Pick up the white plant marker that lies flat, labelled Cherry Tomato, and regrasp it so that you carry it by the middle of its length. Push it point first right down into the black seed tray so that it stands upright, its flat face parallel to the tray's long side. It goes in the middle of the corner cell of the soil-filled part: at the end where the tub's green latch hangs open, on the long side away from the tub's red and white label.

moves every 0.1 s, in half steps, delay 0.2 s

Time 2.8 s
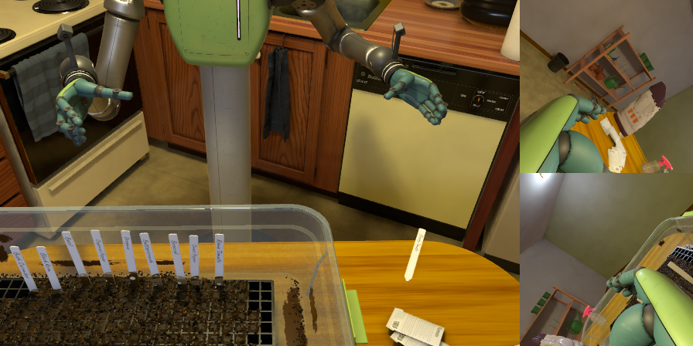C538 R432608437584496446446503416096t515488623i521606624m504606625r487607622l472604602e392666547 L588628480462500407408489538096t515512623i521394624m504394625r487393622l472396602e565644615

hold
Lm500502500
Li498500500m500519499r500511501l500502501
Li496500500m500544485r500542494l502524507
Li495500500m502554462r502563467l506554496
Lm502539457r503549448l507560468
Li498500500m502516470l505537455
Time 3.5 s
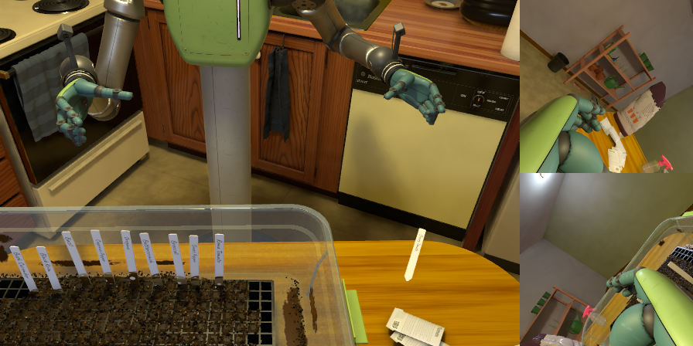C538 R432608437584496446446503416096t515488623i521606624m504606625r487607622l472604602e392666547 L588628480462500407408489538080t515512623i517394624m504440608r488439612l474425609e565644615

Ll501510466
Lm500501494l500500486
Li500501500m500500496r500500495l500499494
L501504498499502496500t500494501i500506501m500500497
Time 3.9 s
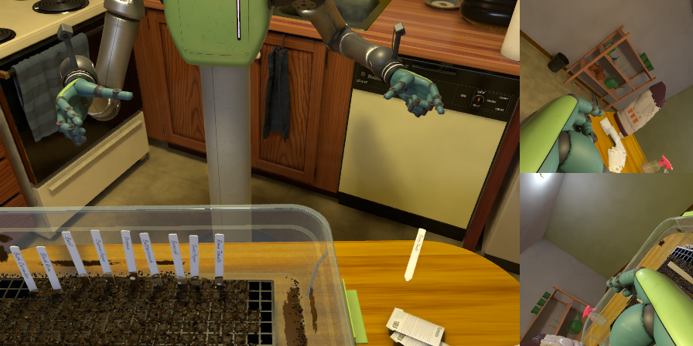C538 R432608437584496446446503416096t515488623i521606624m504606625r487607622l472604602e392666547 L588628480462500407408489538072t515512623i515395624m506456577r490460570l478462563e565644615

L502508493499504488500t500489501i500511501
L505516488498508480500t500488501i500514501
L506524484498510471500t500487500i500514500
L508530479496510466500t500488500i500513500
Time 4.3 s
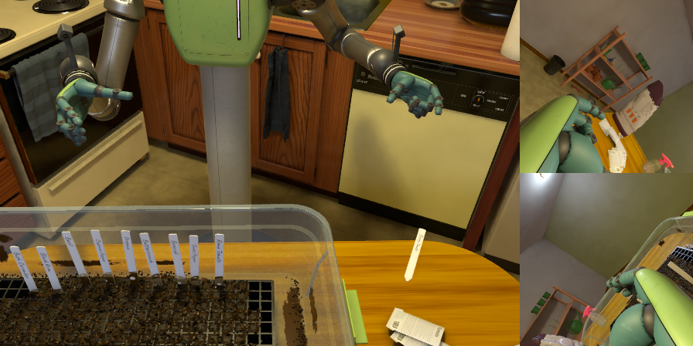C538 R432608437584496446446503416096t515488623i521606624m504606625r487607622l472604602e392666547 L588629479459503409409497541056t515502624i515407625m506456575r490460566l479461560e568643615

L509536474496512466500t500487500i500513500
L511540472496512466500t500487500i500512500
L510542470496512466500t500489500i500512500
L510542470496512466500t500491500i500505500
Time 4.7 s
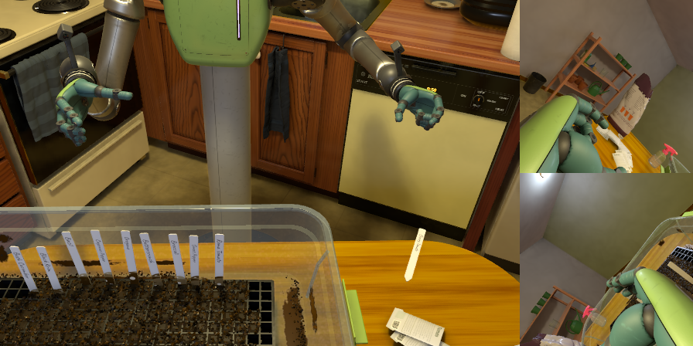C538 R432608437584496446446503416096t515488623i521606624m504606625r487607622l472604602e392666547 L590637474454511412415521548031t515486624i515424625m506456575r490460566l479461560e576641611

L510540470496512466500t500491500i500504500
L511540472496512466500t500499499i500504499
L510540470496512466500t501489497i501516496m500500498r500499498l500499498
L510540470497512468500t500498500i500502500m500501500r500499500l501500500
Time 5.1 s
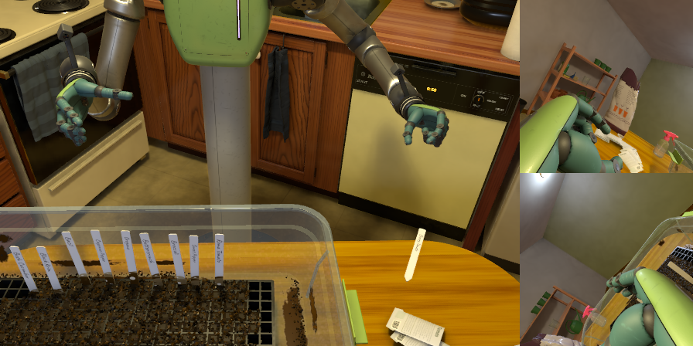C538 R432608437584496446446503416096t515488623i521606624m504606625r487607622l472604602e392666547 L592647468450521416428544554018t515476624i516431625m506456574r490460566l479461560e583641603

L508540471499510467500t501490499i501506499m500500499r500500499l500500499
L509542472498510465500t499503501i499494502m500500501r500500501l500500501
L508540471496512466500t500496499i500503499l501500500
L508540471496512466500t499504501i499495501l500500501
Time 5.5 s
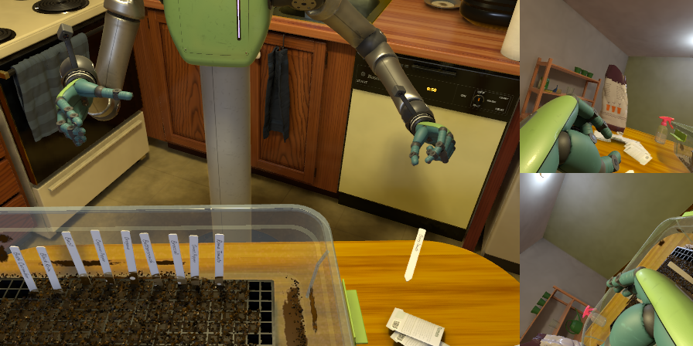C538 R432608437584496446446503416096t515488623i521606624m504606625r487607622l472604602e392666547 L593656461450532420446561558007t516469623i516438624m506457573r490460565l479461559e589642594

L506542471496512466500
L507542473496512466500e512510455
L507542473498512465500
L504542472498512465500
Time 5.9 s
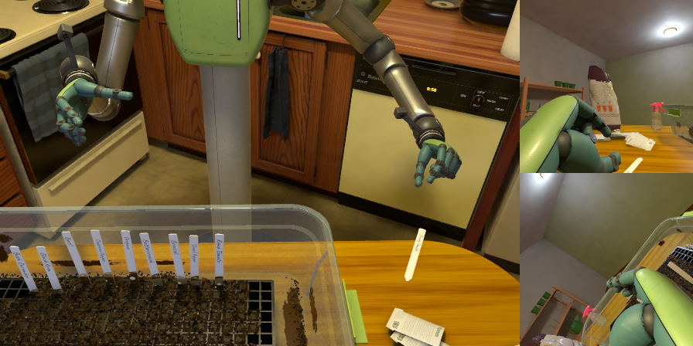C538 R432608437584496446446503416096t515488623i521606624m504606625r487607622l472604602e392666547 L595665455452542423469574559013t515473624i515433625m506457574r490460566l478461560e593643585

L502542472496512466500
L501542475496512466500
L501542475496512466500
L500540477497510470500
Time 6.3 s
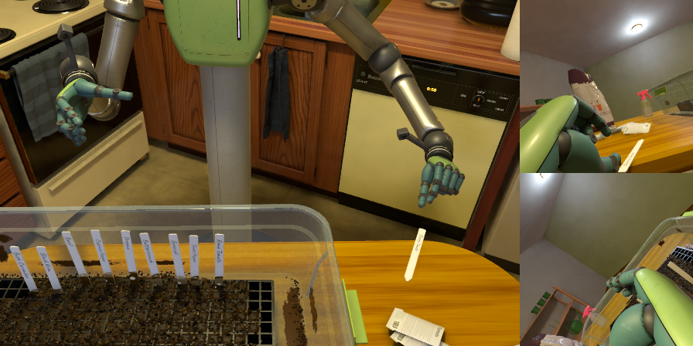C538 R432608437584496446446503416096t515488623i521606624m504606625r487607622l472604602e392666547 L596675449458552425495581559013t515473624i515433625m506457574r490460566l478461560e595645575

L496536480498508478500
L496526487500504487500
L497520490500502494500
L498512494
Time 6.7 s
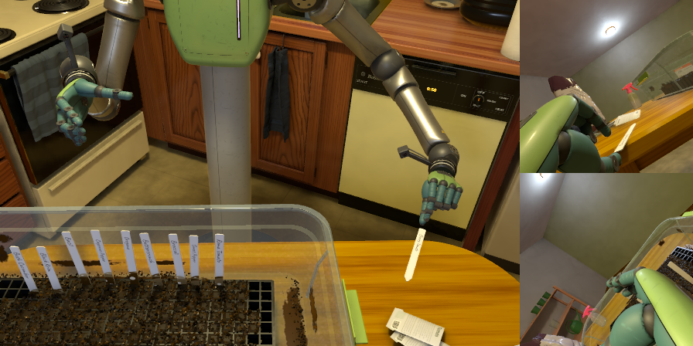C538 R432608437584496446446503416096t515488623i521606624m504606625r487607622l472604602e392666547 L596683445463557427512581557013t515473624i515433625m506457574r490460566l478461560e595646567

hold
L500502500
hold
Lt500499500
R506500498499498502500t500506501i500494501m500494500r500494500l500496502 L496502493t500495500i500504500
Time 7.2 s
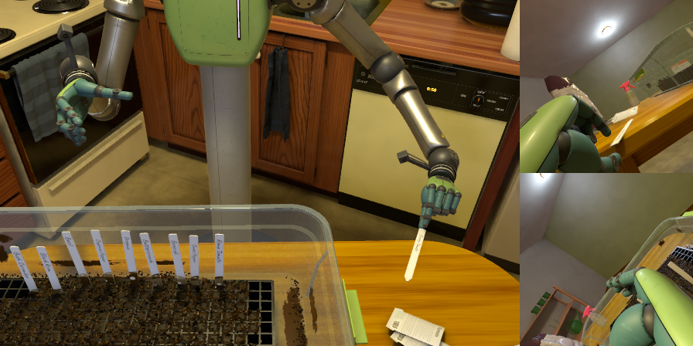C538 R432608437584496446446503416096t515488623i521606624m504606625r487607622l472604602e392666547 L596684445463557427514581557013t515473624i515433625m506457574r490460566l478461560e595647566

R515502496497496505500t500511501i500489501m500488500r500488500l500491504 L489508482
R526504490496494509500t500511501i500488501m500488500r500488500 L488510479t500496500i500504500
R536504487494492514500t500512500i500488500m500488500r500488500l500496502 L488506481501498502500t500496500i500504500
R548504486492490515500t500512500i500489500m500488500r500488500l500495503 L492502488t500496500i500504500
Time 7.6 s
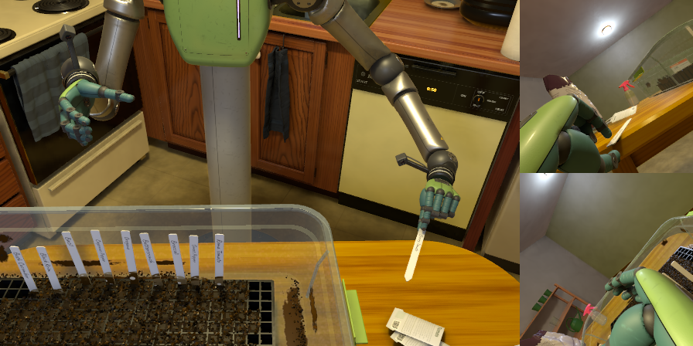C538 R435608436586498448448500414082t515498624i521595626m504595625r488596622l472597606e391665545 L594686442463557427514581557007t515468624i516437625m506457574r490460566l478461560e594648563

R560508483492488515500t500512500i500490500m500488500r500488500l500490503 L496500495t500496500i500504500
R565506481492488517500t500512500i500489500m500488500r500488500l501485502 Lt500496500i500504500
R565508479492490517500t500511500i500489500m500488500r500488500l500485501 Lt500496500i501504500
R567508479492490515500t500510500i500488500m500488500r500488500l500488500 L500500500t500496500i501505500
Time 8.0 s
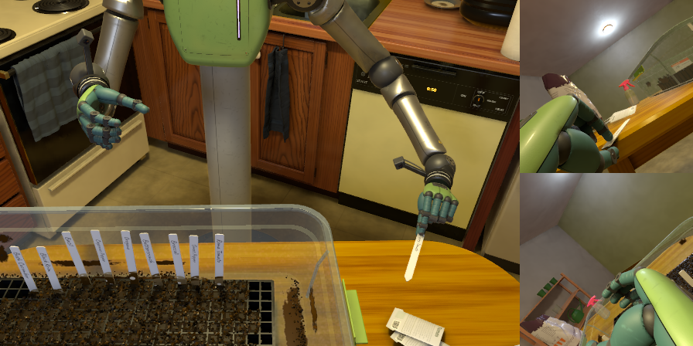C538 R447610433589506456456489411053t515513624i521581626m504580625r488580622l473585609e391663539 L593686440463557427512581557000t515464624i516441625m506457574r490460566l478461560e593649562

R567506480492488515500t500509500i500494500m500495500r500495500l500490500 Lt500499499i500502499
R565506481492488517500t500502500i500494500m500495500r500495500l500495500 Lt500495498i500506498m500500499r500500499l501500499
R565506481492490517500t500503500l500497500 Lt501491496i502510496m500500497r500500497l501500497
R567506480492490517500m500499500r500498500 L499492498t501489496i502511496
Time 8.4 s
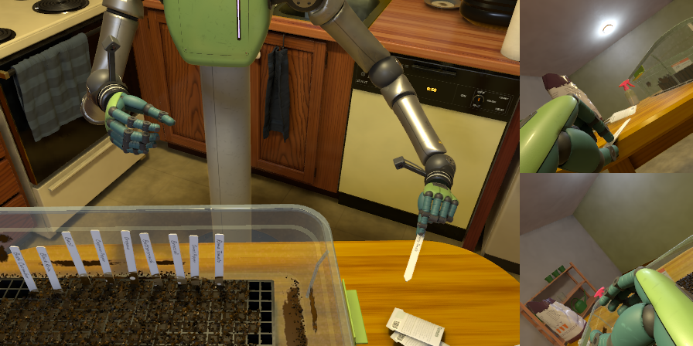C538 R461612429592514463466479408032t515523625i521570626m504570625r488570622l473571609e394660531 L593686440463557427512581557000t515463624i516443625m506457574r490460566l479461560e593649562

R567506480492490517500t500507499i500496499m500498499 L498478494t501490497m500500497r500500497l501500497
R565506479492488515500t500501500i500499500m500499500 L495460489502500501500m500500497r500500497l501500497
R567504479492488515500t500501500i500501500 L492444486505496503500m500500497
R567504479492490517500 L489428482506492507500m500500497r500500497l500500498
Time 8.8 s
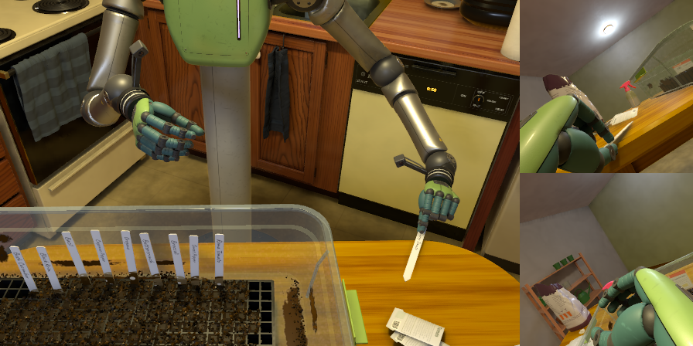C538 R476614424592523469477470408024t515527624i521565625m504567625r488568622l473570609e398656522 L592681439463557427512581558000t516460623i516445625m506456570r490460562l479461556e595647563

R567504480492490517500e516468456 L484412480510490512500
R567504480492490515500 L474404476510488514500m500500497r500500497l500500498
R565504479492490515500 L468404476510488514500
R567502479492488517500 L462406478510488514500m500500497r499499498l500499498
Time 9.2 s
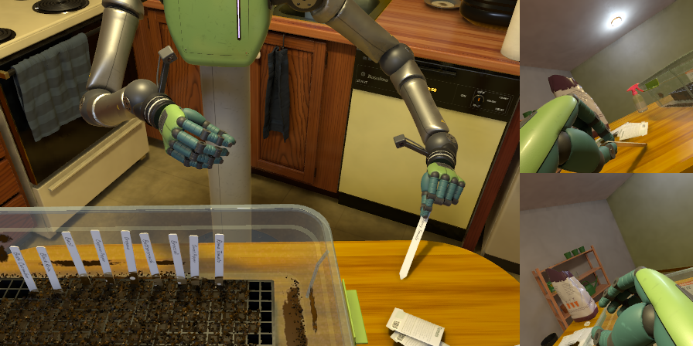C538 R490615420591533475488462408026t515527624i521567625m504567625r488568622l473570609e402649512 L588664434464560428502577563000t516459623i517446624m506456567r491460559l479461553e602638565

R567500479492488517500 L456408477512488513500
R565500479492490517500 L450412479511488516500
R569502480492490517500 L446412480511488516500m500499498r500499499l500499499
R569504480492490515500 L444416481510488514500
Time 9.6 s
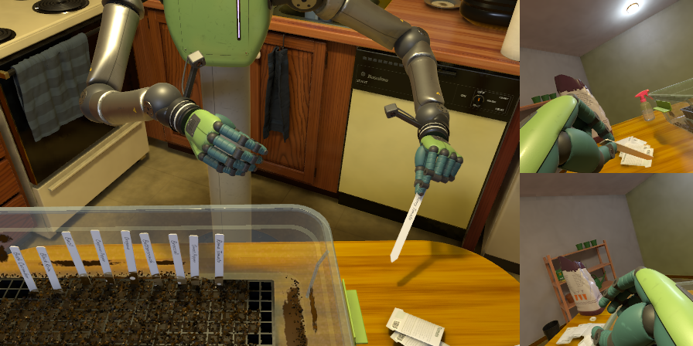C538 R505616415588542481501456410026t515527624i521567625m504567625r488568622l473570609e407640503 L579644430464562430488571569000t515458623i517446624m506456564r490459557l479460552e610626563

R567506480492490515500 L442416479512488513500e526432453
R565510481492490517500 L442416479512488513500r500498499l500499500e524426445
R568514482492490517500e533430461 L442416479510488514500e520420438
R557514488493492512500e523430466 L451430483510488512500e513426444
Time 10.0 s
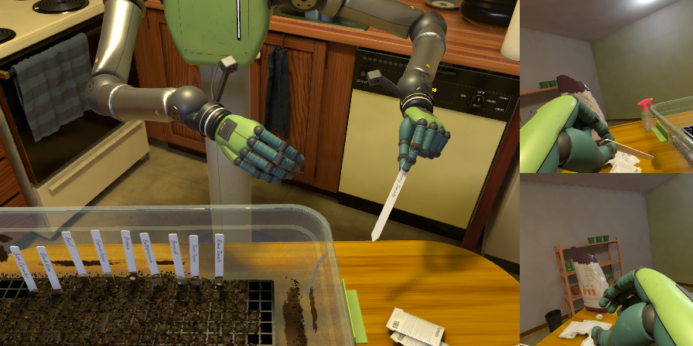C538 R519618411584552485514452413026t515527624i521567625m504567625r488568622l473570609e416629495 L566626426463564433475562574000t515458623i517446624m506455563r490458556l478459551e615611553

R536512489495494510500e519448478 L463448488509490510500
R527512494498496507500e517464487 L475460493507492508500
R526512495e516470489 L479466493507492508500e497496474
R522510496499498502500 L479470493507492508500
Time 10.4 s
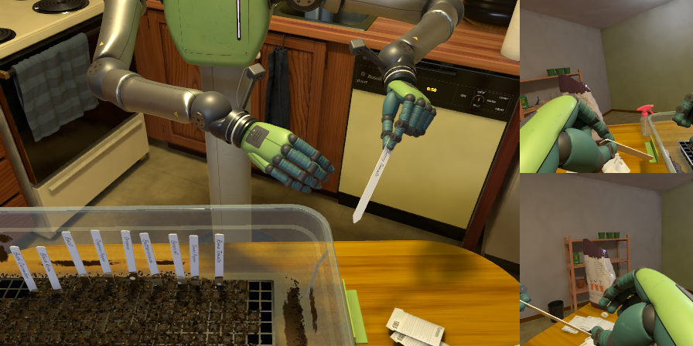C538 R529621409581558487522450416026t515527624i521567625m504567625r488568622l473570609e420617489 L558614423463566434464555575000t515458623i517446624m506455563r490457556l478458551e617598543

R515508496 L481476493506496507500
R508506498500500500500
R502502501
L500500500
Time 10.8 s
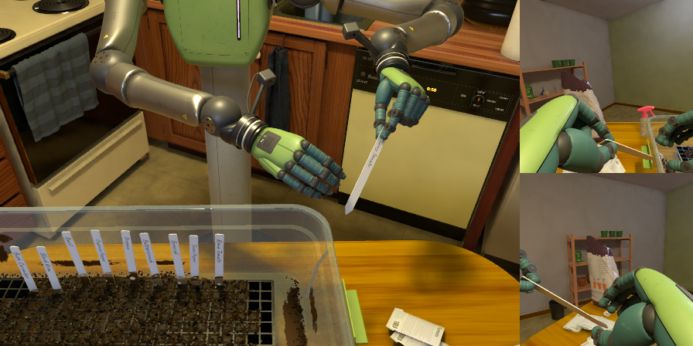C538 R532623408580558488523450416026t515527624i521567625m504567625r488568622l473570609e423614488 L555609422463567436459550576000t515458623i517446624m506455563r490457556l478458551e616602538

hold
R505502496496500501500t500505500i500495500m500495500r500495500l500495500e506492498
R518506489490500503500e519476494
R529512485485500504500t500505500i500494500m500495500r500494500l500495500e534470494
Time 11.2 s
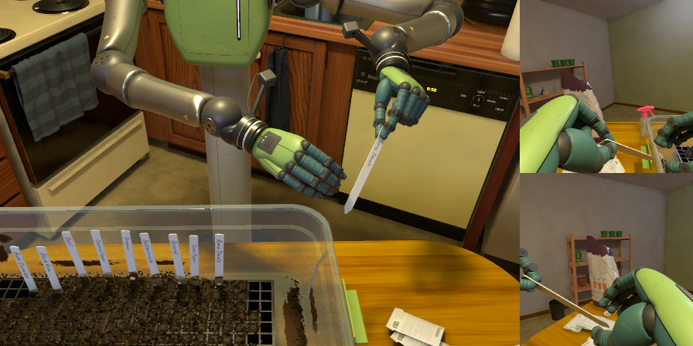C538 R532623408580558487523449417024t515528624i521566626m504566626r488567622l473569609e423613488 L555609422463567436459550576000t515458623i517446624m506455563r490457556l478458551e616602538

R535520486483502505500t500504500i500494500m500495500r500494500l500495500e541480498
R533522491487502504500t500504500i500494500m500495500r500494500l500495500e542484500
R526518495492500502500t500504500i500494500m500494500r500494500l500495500e534480501
R513510494t500504500i500494500m500494500r500494500l500495500 Lt502494498
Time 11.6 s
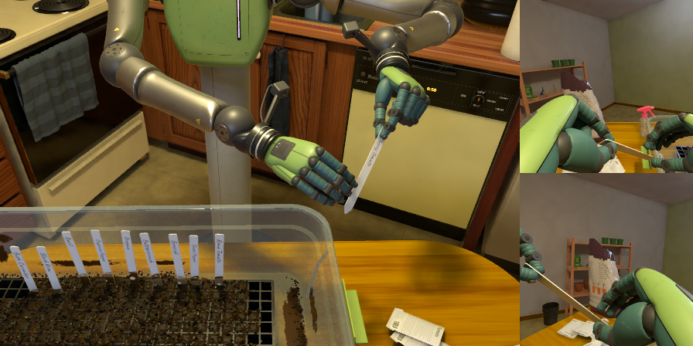C538 R539627405578559480524441423010t515534624i521558626m504559626r488559622l473562609e431608487 L555609422463567436459550576000t515458623i517446624m506455563r490457556l478458551e616603538

R505504496t500504500i500494500m500494500r500494500l500495500
R502500499t500505500m500495500l500494500
Rt500505500
Rt500503499i500496499m500499499r500495500l500493500
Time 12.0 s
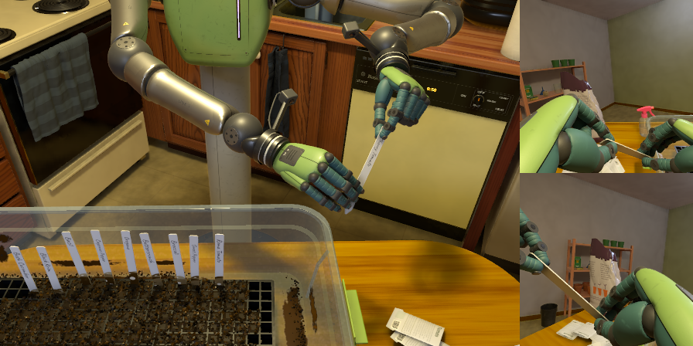C538 R541628404578559479525441423000t515538625i521553626m504552626r487552622l472556609e434606487 L555609422463567436459550576000t516458623i517446624m506455563r490457556l478458551e616602538

Rt500507497i499494498m500498498
Rt501512495i499492497m500497498r500497499
Rr500497499
Rt501514495m500497499
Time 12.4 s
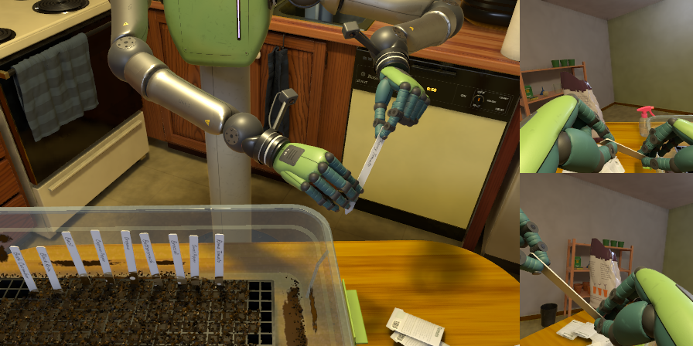C538 R541628404578559479525441423000t515538625i521551626m504551625r487549622l472549610e434606487 L555609422463567436459550576000t516458623i517446624m506455563r490457556l478458551e616603538

L502500499499502502500t501496499i501505499
Rt501513496 L502500499494504508500t500499500i500501500
L504502501491510513500t500501500i500499500
L504504501487516520500t500502500i500499499
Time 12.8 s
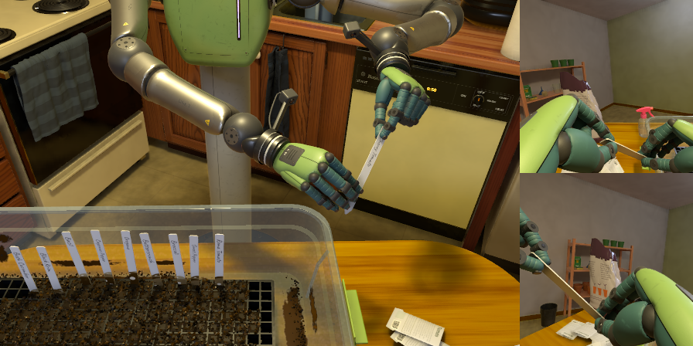C538 R541628404578559479525441423000t515538624i521551626m504550625r487548622l472549609e434606487 L555609422460565435459551576000t516459623i517445625m506455563r490457556l478458551e616602539

L501508496484518525500t500502500i500498500
L496520487484518525500t500503500i499497500
L489530476484520525500t500504500i499496500
L482544466484520525500
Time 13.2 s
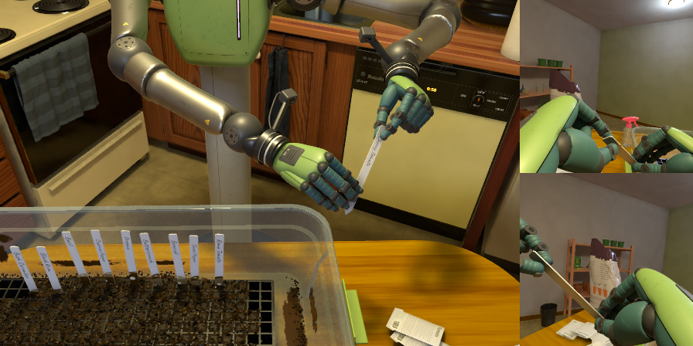C538 R541628404578559479525441423000t515538625i521551626m504550625r487548623l472549609e434606487 L554610421442550435460551576000t516461623i516443625m506455563r490457556l478458551e615608543

L479546462487514520500i500499500
L478540467493508510500
L483524478t500501500m500500501
L491510490t500502500i500499500m500500502r500501502l500501501
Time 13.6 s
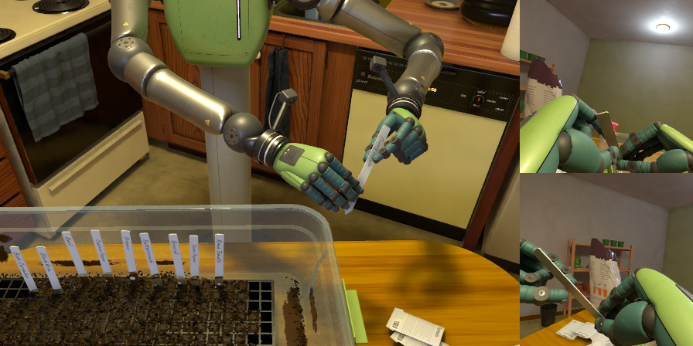C538 R541628404578559479525441423000t515539624i521551626m504550625r487548622l472549609e434606487 L549619414429535439461552576002t516464623i516440625m506455563r490457556l478458551e608626538

Ri499492497m500499499r501498498 Lt500503501m500501507r500502506l501502505
Lt499503501i499498500m500501505r500501504l500501503
Lt499503501m500502505r500503504l501501505
L499498496506502500500t500496500i500503500m500500506r500501506l501501505
